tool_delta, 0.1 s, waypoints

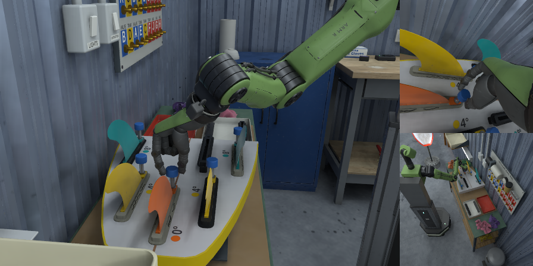R -51 327 640, 0 100 0, -81 0 58, 3, tips 1 34 124, 29 60 126, 7 44 69, -10 41 62. Base. Camera 485, 0 36 93, 100 -1 0

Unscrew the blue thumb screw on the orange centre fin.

R500501500500500500507t502494500i498506500m500500499r500500500 B500500500
